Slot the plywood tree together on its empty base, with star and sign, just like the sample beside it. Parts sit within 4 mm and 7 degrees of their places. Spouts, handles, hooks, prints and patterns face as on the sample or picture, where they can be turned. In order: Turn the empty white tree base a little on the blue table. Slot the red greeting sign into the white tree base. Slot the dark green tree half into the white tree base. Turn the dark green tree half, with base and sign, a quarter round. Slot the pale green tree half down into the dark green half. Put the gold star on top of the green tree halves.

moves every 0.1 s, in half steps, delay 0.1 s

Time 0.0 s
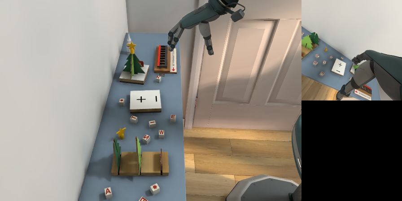C542 R529601415500600501403500525096t515488623i521606624m504606625e643557389

hold
Rt500499499i500502499
Rt500492497i500509496m500505498
Rt498485492i500514492m500514492
Rt499480487i500521486m500516488
Rt500484487i500519485m500515488
Rt500490490m500512490
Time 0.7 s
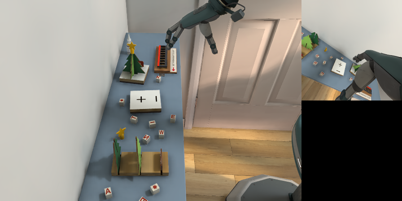C542 R529601415500600501403500525096t514474616i521618619m504618618e643557389

Rt501494494m500508494
hold
Rt501501501i500498501m500499501
R499500498502496499500t500509508i500487510m500488510
R500500494506492498500t500512510
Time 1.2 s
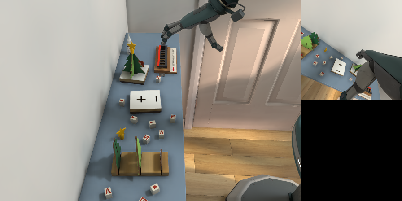C542 R529601415500600501403500525096t515464607i521629607m504630609e643557389

R500500485509482495500t500511508i500488509m500488509
R500498477517470493500t500508505i500488508m500487508
R498498471521462492500t500505503i500490507
R499500467522456491500t500504502i500494503m500495503
R498500465525454493500t500503502i500496502m500497502
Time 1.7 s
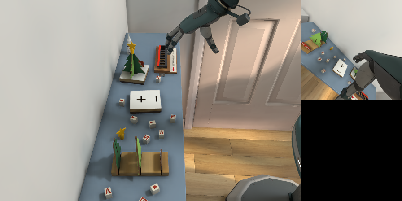C542 R529601411504599513400503504096t515478618i521611622m504610623e642557388

R500500465525452493500t500506504
R500500465525452493500t500503501i500498501m500497501
R500500465525452493500t500513503i500490503m500493501
R500500465523454493500t500503501i500501499m500500499
R502500464523454493500t500500501
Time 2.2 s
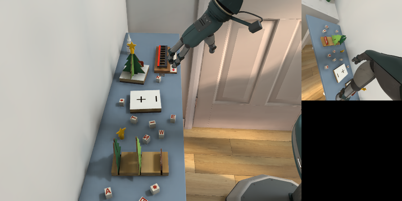C542 R529601403499593537409514461096t515486622i521603625m504605625e642557388

R502500464523452493500m500504499
R503500466524452495500i500503499
R503500468522454496500
R502500470520458496500
R502502477516468497500
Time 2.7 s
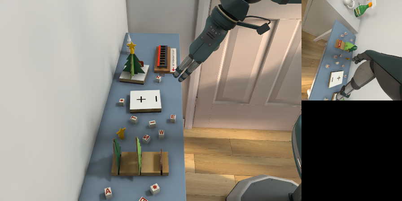C542 R529601395483583553435531431096t515486622i521607623m504608624e642557387

R502502485510478497500
R502500491506488498500
hold
hold
hold
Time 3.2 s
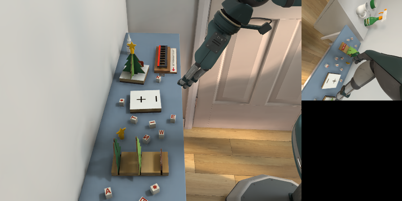C542 R529601391474578557449539423096t515486623i521607623m504608624e642557387

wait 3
B502500500
B511500500
B525500500
B537500500
B539500500
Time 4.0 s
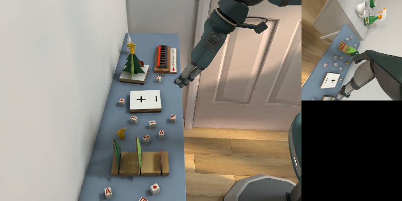C542 R524600392474578557449538423096t515486623i521607623m504608624e637557388

B531500500
B515500500
hold
hold
hold
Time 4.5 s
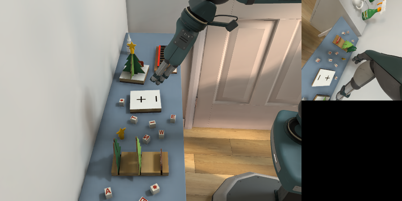C542 R511601396474578556449539423096t515486623i521607623m504608624e625557391

hold
hold
hold
hold
R496510507498506501500t500497498i500504497m500505497
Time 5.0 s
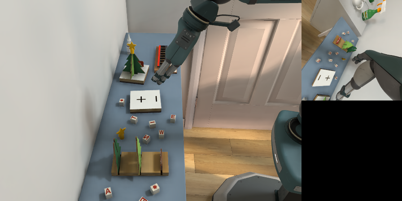C542 R512601395474578556449539423096t515486623i521607623m504608624e625557391

R491522519494514502500t500489494i500512493m500512493
R483542534488526503500t500488493m500511493
R474558547485538506500t498491494i500508495
R469572559481544507500t500496497
R468578563480548510500
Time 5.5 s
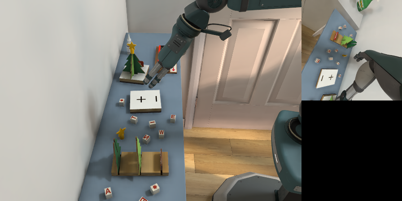C542 R508609402482582554434531431096t515475616i521619617m504619617e622558392

R467580566478550511500
R468580568478550511500
R468582570479548512500
R470580569479546514500
R471578567481544512500
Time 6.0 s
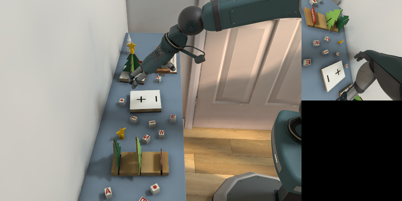C542 R500631419497591541408513464096t515474615i521620616m504620617e612559395

R474576560481540512500
R480566547486530510500
R489550532492520509500
R494532516
R497518505498502501500
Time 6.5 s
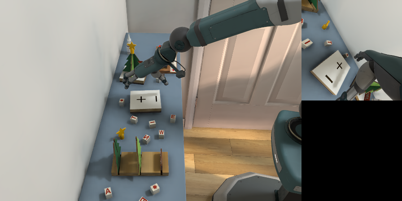C542 R494650432499596527400501494096t515474615i521620616m504620617e601563400

R501508502
R501502502500500500500
hold
hold
hold
R500512500m500501500
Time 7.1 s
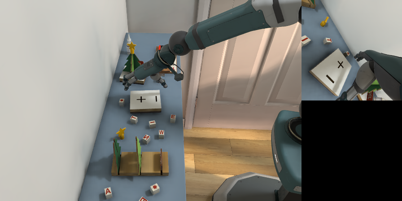C542 R494653433499596526400500496096t515474615i521620616m504620617e599564401

R499526502
R499536502
R499542502
R498534501
R500524500
